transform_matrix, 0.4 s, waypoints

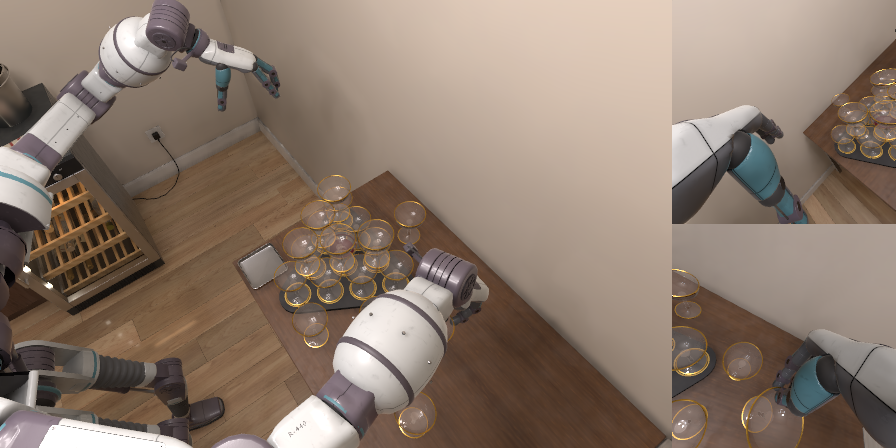R 906 -190 185, -28 -6 -96, 95 15 -29, 0, tips 22 47 153, 33 61 154, 5 64 154. L 620 445 406, 0 0 -100, -100 0 0, 119, tips 21 13 152, 30 -130 154, 6 -130 154. Camera 645 -530 1123, 8 58 -81, 95 -29 -11
right matrix: -0.159 0.947 -0.280 0.906 0.987 0.148 -0.059 -0.190 -0.014 -0.286 -0.958 0.185; gripper: 0.000; thumb: 0.022 0.047 0.153; index: 0.033 0.061 0.154; middle: 0.005 0.064 0.154
left matrix: 0.000 -1.000 -0.001 0.620 -1.000 0.000 0.001 0.445 -0.001 0.001 -1.000 0.406; gripper: 0.119; thumb: 0.021 0.013 0.152; index: 0.030 -0.130 0.154; middle: 0.006 -0.130 0.154

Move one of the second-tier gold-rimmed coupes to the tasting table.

right matrix: -0.161 0.948 -0.276 0.907 0.987 0.150 -0.061 -0.193 -0.016 -0.282 -0.959 0.126; thumb: 0.027 0.074 0.141; index: 0.028 0.043 0.145; middle: 0.007 0.054 0.149
left matrix: 0.000 -1.000 -0.001 0.620 -1.000 0.000 0.000 0.445 0.000 0.001 -1.000 0.406
